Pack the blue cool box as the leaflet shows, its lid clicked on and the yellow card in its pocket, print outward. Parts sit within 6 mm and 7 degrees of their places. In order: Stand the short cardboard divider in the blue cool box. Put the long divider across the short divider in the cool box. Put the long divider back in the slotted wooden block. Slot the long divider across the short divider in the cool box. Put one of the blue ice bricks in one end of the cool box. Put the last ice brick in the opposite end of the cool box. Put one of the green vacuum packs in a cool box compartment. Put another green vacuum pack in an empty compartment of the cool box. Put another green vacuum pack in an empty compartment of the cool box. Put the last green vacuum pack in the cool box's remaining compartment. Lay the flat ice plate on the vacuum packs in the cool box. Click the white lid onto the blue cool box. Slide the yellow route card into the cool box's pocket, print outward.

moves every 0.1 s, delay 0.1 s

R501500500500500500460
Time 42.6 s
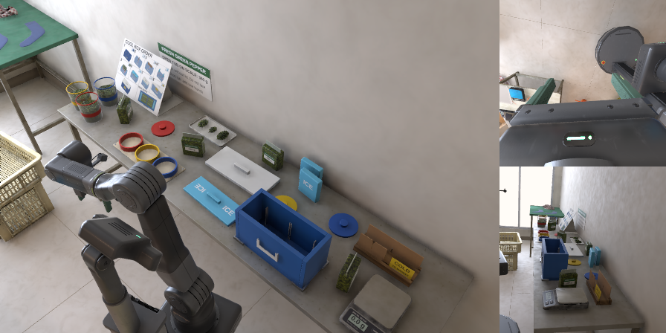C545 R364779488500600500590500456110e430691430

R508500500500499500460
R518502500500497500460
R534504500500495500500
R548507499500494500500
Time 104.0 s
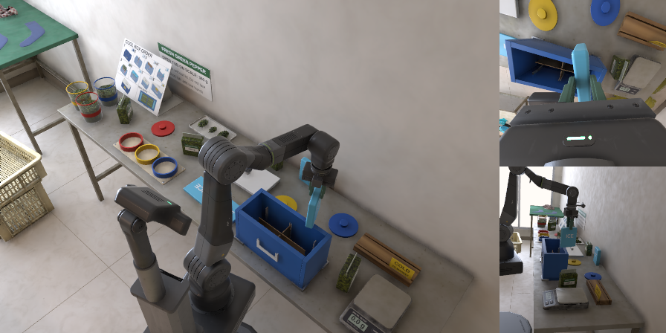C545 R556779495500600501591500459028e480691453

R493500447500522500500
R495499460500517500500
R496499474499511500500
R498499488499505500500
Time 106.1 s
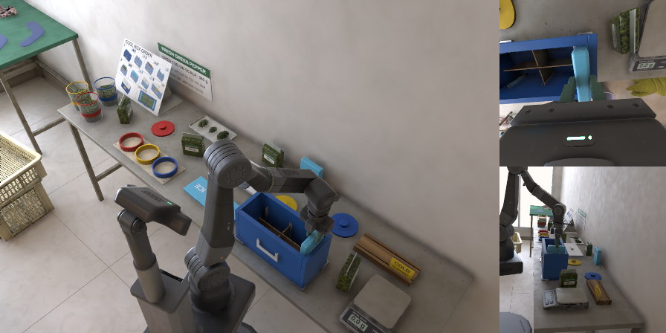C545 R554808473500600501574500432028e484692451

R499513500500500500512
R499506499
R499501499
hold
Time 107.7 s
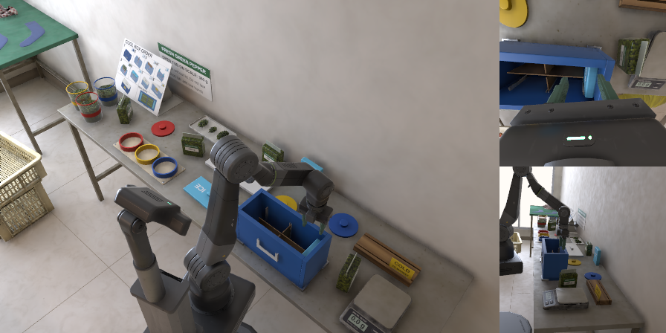C545 R555809488502600500586499449067e488693457

R506482561500476498500
R506486562500476498500
R506491563500476499500
R507497564500476499500
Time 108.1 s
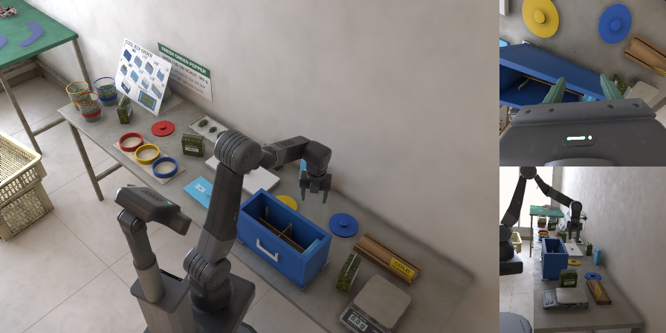C545 R558801515504600499599496483068e490697468

R507503563501475498500
R506509562501475498500
R506515561501476498500
R506520560501477498500
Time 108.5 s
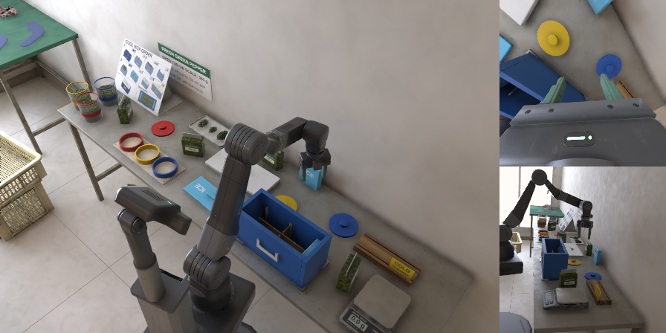C545 R561802544506600501597494521068e496705485

R506523559502478498500
R506525558502478498500
R506526556502478499500
R505525550502480499500
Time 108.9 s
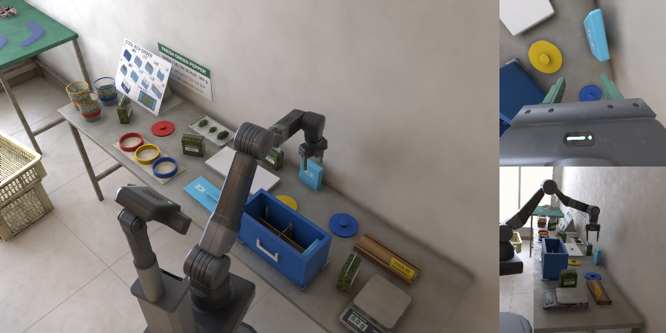C545 R563812571507600504584491554068e501719503

R503524532501487499500
R502521513501495499500
R501512502
R500503499501500500500
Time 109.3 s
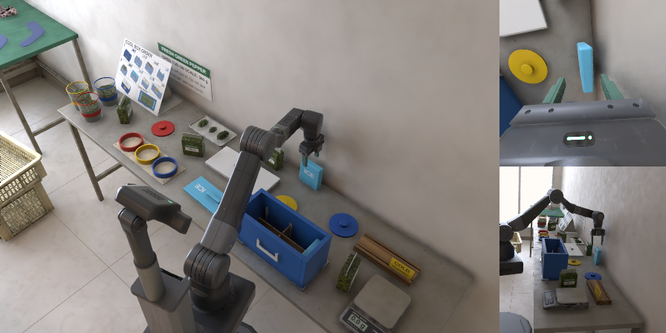C545 R564823586507600507571490570068e505732515

hold
hold
hold
R500506499
R500513499
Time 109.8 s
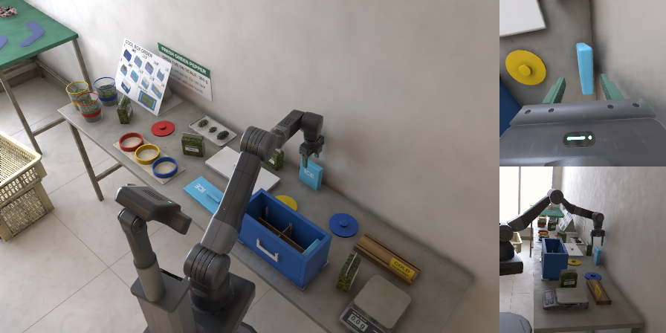C545 R564824586507599507571490570068e505733515

R500516499
R499514499500500499460
R499509499500500499460
R499503499500500500460
